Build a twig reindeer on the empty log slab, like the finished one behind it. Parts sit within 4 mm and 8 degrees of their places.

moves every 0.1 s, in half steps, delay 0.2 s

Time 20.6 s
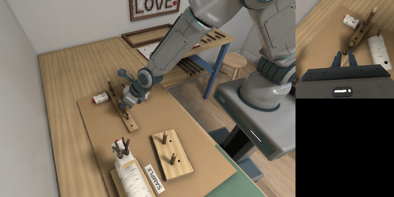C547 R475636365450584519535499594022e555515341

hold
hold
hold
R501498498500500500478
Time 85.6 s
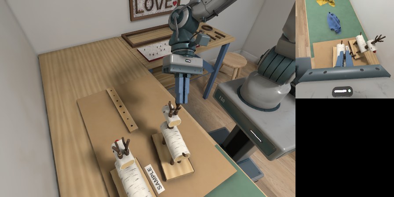C547 R528587324499571429408471473006e595489352

R500502500
hold
hold
hold
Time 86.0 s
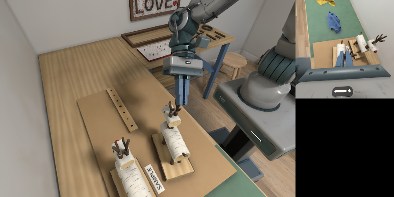C547 R528588324499570429408471473006e594489352

R500502500502502501510
hold
R500500500500500500500
hold
hold
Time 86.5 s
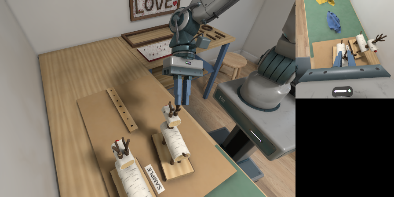C547 R528588324498571429408470473016e595489352

hold
R501492506
R501486514
R501478524
R500474528
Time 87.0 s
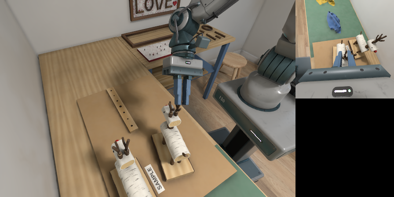C547 R528587325498571429408470473016e596488353

R498476524
R499482517
R501490508
hold
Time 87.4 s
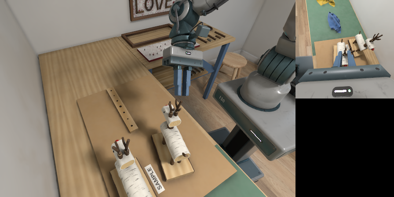C547 R528582329498571429408470473016e598487355

hold
hold
R501492508500500500540
R503482518500502497540
R505476525499506492540
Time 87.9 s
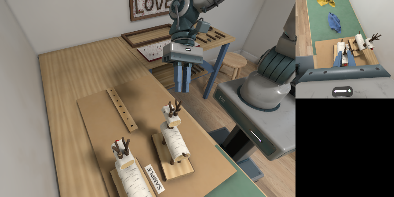C547 R528581330498571429408471473018e599487356

R511476525499510486531
R516478524498514480500
R524478525498518475500
R528478526496520473500
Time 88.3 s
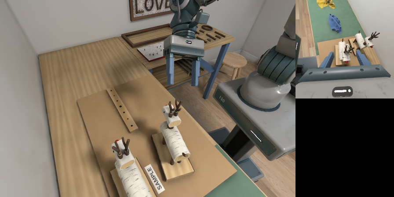C547 R530577335499570429405477478080e602486359

R532480521495520475500
R533484517495516478500
R533488514495512481500
R531494513
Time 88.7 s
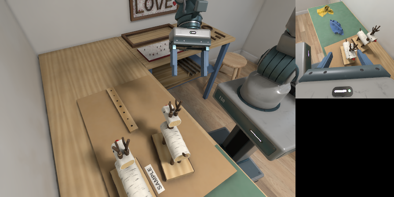C547 R535573340502568427400494492080e607485363

R528496510
R519498505500500500500
hold
R498500499
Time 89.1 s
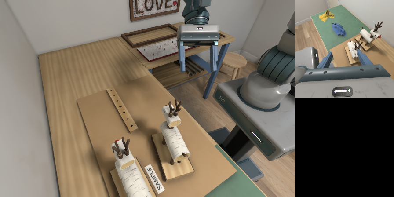C547 R542571342503567426400500496080e613485367

hold
hold
hold
hold
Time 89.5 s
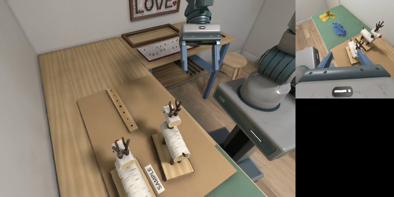C547 R542571342503567426400501496080e613485367

hold
hold
hold
hold
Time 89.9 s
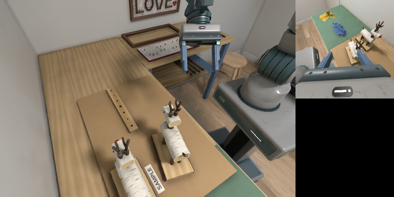C547 R542571342503567426400501496080e613485367

hold
hold
hold
hold
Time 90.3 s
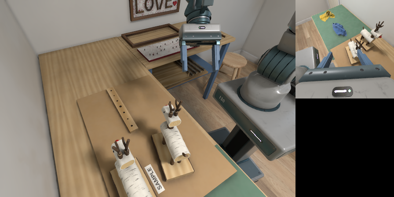C547 R542571342503567426400501496080e613485367

done
